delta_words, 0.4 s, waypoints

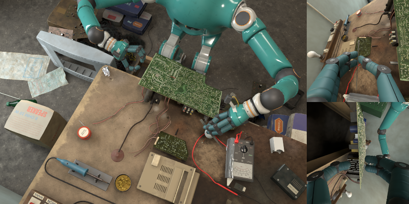R -55 1003 602, 84 31 -44, 46 -84 28, 30, tips 0 -24 129, 12 23 131, -12 23 130. L 195 916 284, -79 56 -24, 20 61 77, 0, tips 0 7 145, 12 -7 146, -12 -7 146. Camera 1766, -1 92 39, 100 1 0

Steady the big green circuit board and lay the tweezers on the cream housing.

R right 0t500500501i500500500m500499500 L left 83 down 45 near 66 tipnear 6 ccw 10 tipright 23t500490495i500509496m500507497
